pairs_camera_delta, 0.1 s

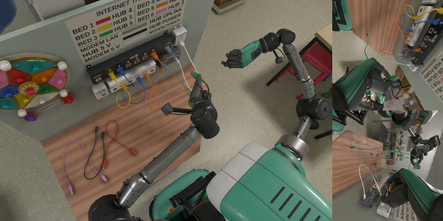R 253 -216 892, -72 -16 67, -51 78 -36, 17, tips 15 24 125, 15 69 125, 7 43 74, -10 40 66, -22 39 60. L 109 -103 715, 18 -89 41, 10 -40 -91, 0, tips 17 -37 124, 16 -58 126, 7 -45 62, -10 -43 56, -22 -42 51. Base. Camera 1099, 9 -39 -92

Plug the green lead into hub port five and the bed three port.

R: position x=+0 y=+0 z=+0 grip=-1 thumb thumb_x=+0 thumb_y=+0 thumb_z=+0 index index_x=+0 index_y=+0 index_z=+0 middle middle_x=+0 middle_y=+1 middle_z=+0 ring ring_x=+0 ring_y=+0 ring_z=+0 little little_x=+0 little_y=+0 little_z=+0 | L: position x=+6 y=-17 z=-29 rotation rx=-0.2 ry=+2.2 rz=+4.8 grip=+1 thumb thumb_x=+4 thumb_y=-28 thumb_z=-13 index index_x=+6 index_y=+29 index_z=-15 middle middle_x=+0 middle_y=+0 middle_z=+0 ring ring_x=+0 ring_y=+0 ring_z=+0 little little_x=+0 little_y=+0 little_z=+0 | base forward=+0 left=+0 turn_left=+0.0
